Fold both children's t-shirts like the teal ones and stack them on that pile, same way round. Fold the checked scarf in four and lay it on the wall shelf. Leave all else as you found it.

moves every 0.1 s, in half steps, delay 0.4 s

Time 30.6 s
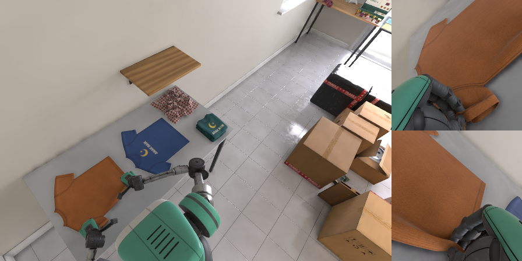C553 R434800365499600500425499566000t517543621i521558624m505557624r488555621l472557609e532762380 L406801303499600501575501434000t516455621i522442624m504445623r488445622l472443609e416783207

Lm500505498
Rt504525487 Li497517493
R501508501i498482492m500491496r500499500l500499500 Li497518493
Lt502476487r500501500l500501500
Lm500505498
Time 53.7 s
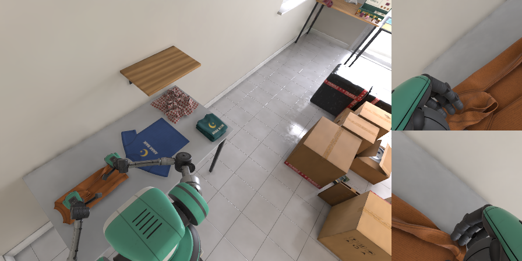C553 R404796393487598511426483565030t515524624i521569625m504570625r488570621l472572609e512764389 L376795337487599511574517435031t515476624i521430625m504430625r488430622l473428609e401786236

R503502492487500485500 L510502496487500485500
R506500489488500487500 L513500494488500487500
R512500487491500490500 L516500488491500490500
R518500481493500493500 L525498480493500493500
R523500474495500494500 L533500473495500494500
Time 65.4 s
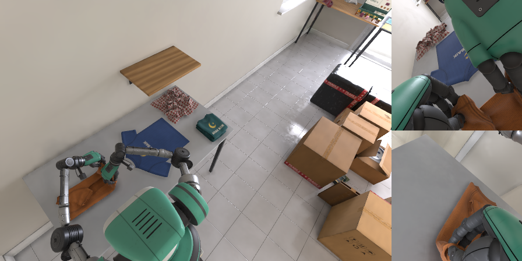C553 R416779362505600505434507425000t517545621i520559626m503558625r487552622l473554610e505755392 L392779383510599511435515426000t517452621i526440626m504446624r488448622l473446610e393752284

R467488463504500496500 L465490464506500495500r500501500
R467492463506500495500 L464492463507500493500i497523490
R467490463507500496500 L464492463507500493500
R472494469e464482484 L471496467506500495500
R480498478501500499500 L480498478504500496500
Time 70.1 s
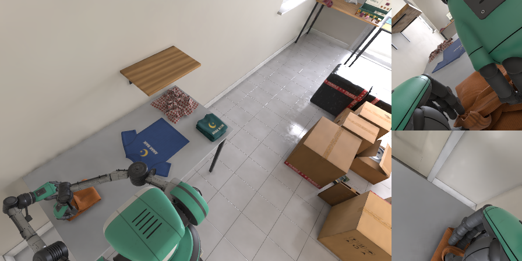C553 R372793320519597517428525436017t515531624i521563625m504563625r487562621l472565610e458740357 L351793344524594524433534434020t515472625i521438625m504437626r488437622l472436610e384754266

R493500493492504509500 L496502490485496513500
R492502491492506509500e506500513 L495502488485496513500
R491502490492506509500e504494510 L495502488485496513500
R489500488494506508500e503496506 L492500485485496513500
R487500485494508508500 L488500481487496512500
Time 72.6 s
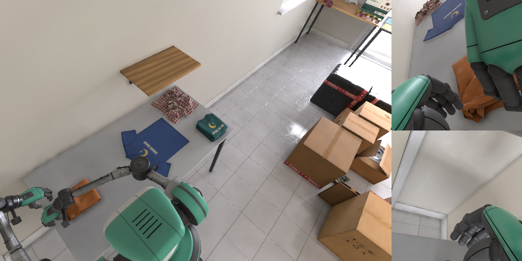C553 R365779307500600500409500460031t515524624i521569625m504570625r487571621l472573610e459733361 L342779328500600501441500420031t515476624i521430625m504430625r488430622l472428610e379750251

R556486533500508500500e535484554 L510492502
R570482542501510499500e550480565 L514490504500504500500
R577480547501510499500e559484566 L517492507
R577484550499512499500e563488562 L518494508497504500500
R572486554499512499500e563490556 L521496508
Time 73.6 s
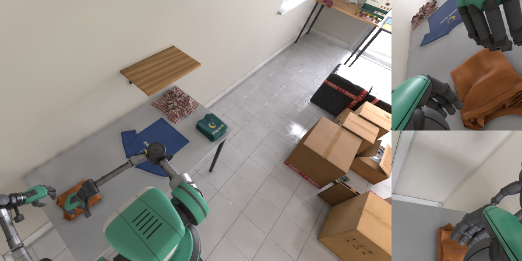C553 R389774322500600500404499472031t515524624i521569625m504570625r487571621l472573610e478729383 L347777329500600499438499422031t515476624i521430625m504430625r488430622l472428610e379751252

R558496571501522504500 L541502528499502501500i500499500r500499500e503502506
R558496571500522503500 L545502529497502503500t500502500i500498500m500498500r500498500l500498500
R557498570500522503500 L546504531497504503500i500499500
R557498570500522503500 L548506532499504501500t500502500i500498500m500498500r500498500
R554498570500522503500 L548506532499504501500i500499500m500499500
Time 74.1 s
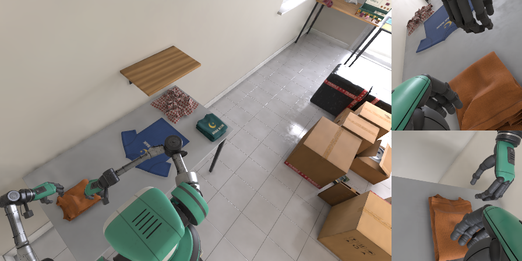C553 R407772341497600500401497490031t515524624i521569625m504570625r487571621l472573610e504728395 L356777335499600499435498424035t515478624i521428625m504428625r488428622l472426610e380753253

R551498569500522503500 L546504531i500499500m500499500l500499500
R551498569501524504500e581498495 L545506532499504501500
R549498569503526506500e577496490 L542508529
R543500572503526506500 L542510529500502500500
R540500574503528506500 L541512531
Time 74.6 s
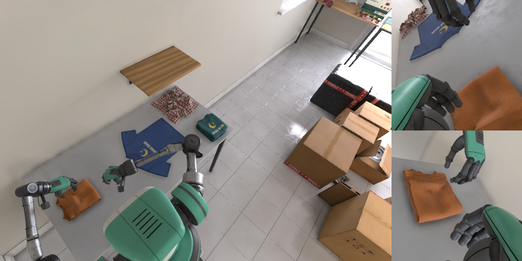C553 R421772359494600501401494509031t515524624i521569625m504570625r487571621l472573610e523730398 L367779342497600496433495426039t515480624i521426625m504426625r488425622l472424610e381754256

R535500576503528506500 L539518529500502500500
R531500577503528506500 L534524523
R529500571503530506500 L523534517
R526498565503528503500 L512544508
R520500549501522501500 L505546503
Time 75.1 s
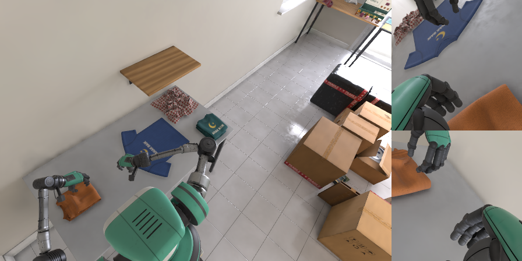C553 R433772379488599504406488533031t515524624i521569625m504570625r487571621l472573610e544730395 L379781351496600496431494428039t515480624i521426625m504426626r488425622l472423610e384757262

R514500533500518500500 L503542500
R508500517 L500524500
L500508500
hold
hold
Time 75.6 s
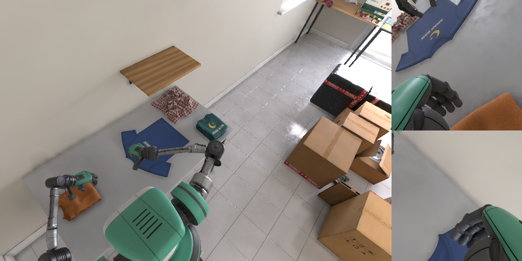C553 R441772397486599509418483555031t515524624i521569625m504570625r487571621l472573610e553731392 L385791355496600495431494428039t515480624i521426625m504426626r488425622l472423610e386761264

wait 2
R500498500 L500504497
L500514497
L500520500
L500522500
L500520500
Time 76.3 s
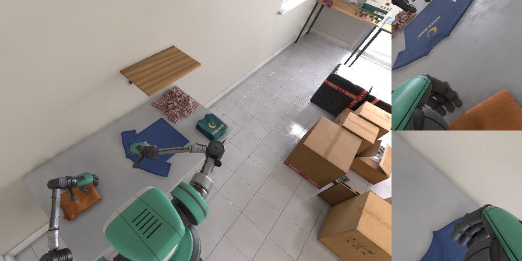C553 R442772399486599510421483559031t515524624i521569625m504570625r487571621l472573610e553731391 L385794355496600496430494428039t515480624i521426625m504426626r488425622l472423610e387762263

L500512500
L500506500t501501500
L499506499
L499506499
hold
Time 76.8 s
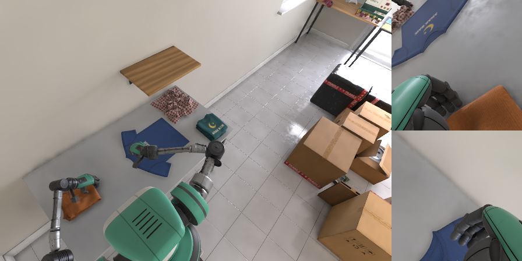C553 R442772400486599510421483559031t515524624i521569625m504570625r487571621l472573610e553731391 L385800355496600496431494428039t515480624i521426625m504426626r488425622l472423610e387764263

L499506499t501502501
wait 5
Lt501503500
hold
hold
Lt500498500i500502500m500501500r500505500l500504500
L499506496t500493499i500504499m500502499r500506500l500506500
L496508496t500497500i500503500m500504500r500503500l500503500
L496506496t501492499i500504499m500503499r500504500l500504500
L497506497t500500501i500501500m500501500r500501500l500501500
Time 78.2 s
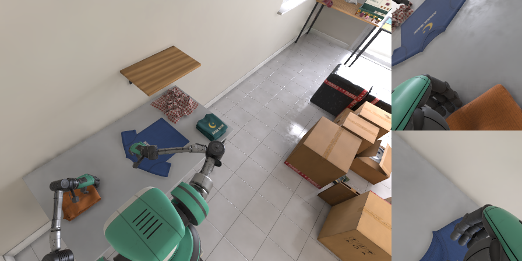C553 R442772399486599510421483559031t515524624i521569625m504570625r487571621l472573610e553731391 L385800355496600496430494428039t515480624i521426625m504426626r488426622l472424610e388764263

L497506497t501497500i500502500m500501500r500503500l500503500
L497506497t502484496i500508498m500505499r500503500l501503500
L496506496t503471490i499515496m500509497
L496506496t504468488i499517495m500510497r500503500l500503500
Li499513497m500508498r500504500l500504500
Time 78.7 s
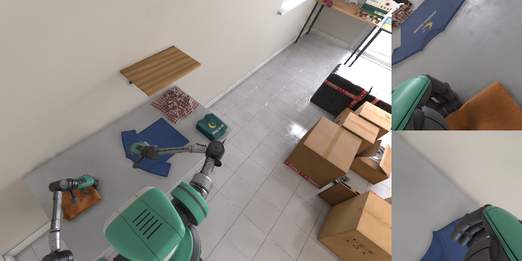C553 R442772399486599510421483559031t515524624i521569625m504570625r487571621l472573610e553731391 L384800354496600496431494428031t515476624i521430625m504429625r488431622l472429610e387764262

L497502497t502486494i500511497m500506499r500505500l500505500
L497504494t502485494i500513496m500506499r500505500l500505500
L496506496t502484493i500514496m501506499r500504500l500504500
L496506496m501507499r500504500l500503500
L496506496t502483492i500516495m501508498r500504500l500503499
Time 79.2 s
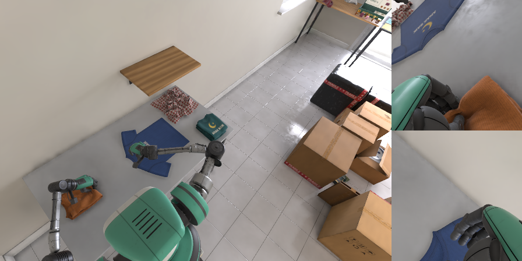C553 R442772400486599510421483559031t515524624i521569625m504570625r487571621l472573610e553731391 L383801353496600496430494428001t516455619i520440623m504439623r488437622l472435610e387765261

L495508494t502482491i499517494m500508498l500503500
L495508494t502480490m500508497r500503499l500503500
L495508494i499517493m500508497
L495508494i500518493m500508497r500503499l500502500
L495508494t502479490r500502500
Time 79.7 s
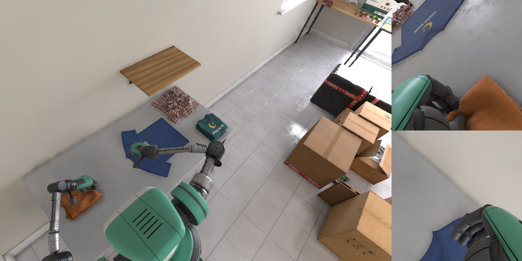C553 R442772400486599510421483559031t515524624i521569625m504570625r487571621l472573610e553731391 L383800353496600496430495428000t517456620i521441624m505441624r488442622l472441609e387765261

Lr500502500
Li499519493m501509497r500502500l500501500
Lt502478489
L497508497l500501500
Lt502477488i498520492m500510496r500502500l500502500
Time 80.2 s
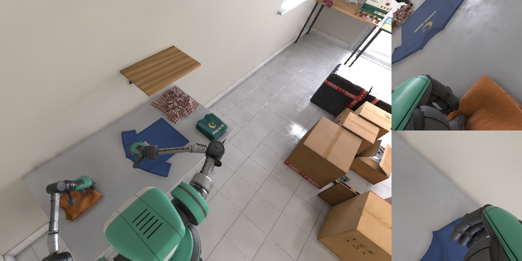C553 R442772399486599510421483559031t515524624i521569625m504570625r487571621l472573610e553731391 L382800352496600496430495428000t517455621i521440625m504442625r487445622l472444610e387765260

L499508496
Li499521492
Lr500502499
Lt503476488
Li498521491m501510495r500502499l500501500
hold
L499498499t502475487r500502500
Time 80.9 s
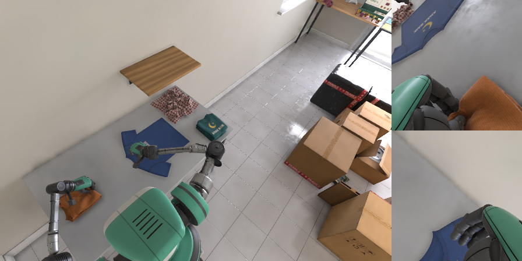C553 R442772399486599510421483559031t515524624i521569625m504570625r487571621l472573610e553731391 L382800352496600496430495428000t517456621i521441626m504443625r487447622l472446610e387765260

L497492497i499522491
L497482497499502501500
L497464494
L496452493497500503500i492520492m500510496l500501500
L495450491i491516493r500501500
L493452493499500501500i491516493
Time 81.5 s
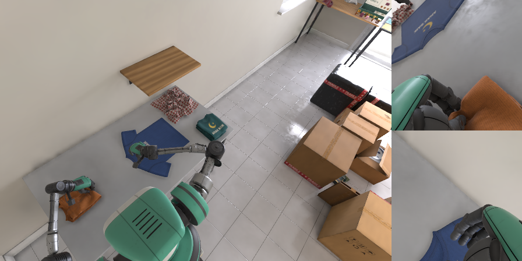C553 R442772400486599510421483559031t515524624i521569625m504570625r487571621l472573610e553731391 L382799351496600496430494428000t519455621i526441626m505443625r487449622l472447610e387764260

L492454491499500501500t503476487i493518492l501501500
L489456488r500501500
L489456485
L488456484i491515493m501511495r501501500
L484456482l500501500
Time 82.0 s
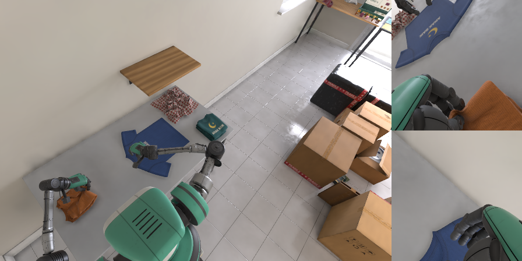C553 R442772400486599510421483559031t515524624i521569625m504570625r487571621l472573610e553731391 L380787350494600494430492429000t515453621i525444626m503444625r487449622l472448610e385760261

L484458482
L485458481i494517492
L485456481i494518492
L484456482500498497500
L484454482503494495500i491514494r500501500
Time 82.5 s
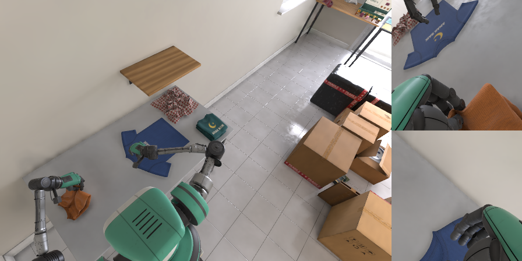C553 R442772400486599510421483559031t515524624i521569625m504570625r487571621l472573610e553731391 L376774345494600494430491429000t514452620i525446625m503444625r488450622l473449610e382754260

L485452481506494495500t504477487i491514493m502512495
L488452481504494496500i492515493
L490454482504492496500i495518492
L492458488506490495500e494484484
L496462493506488495500
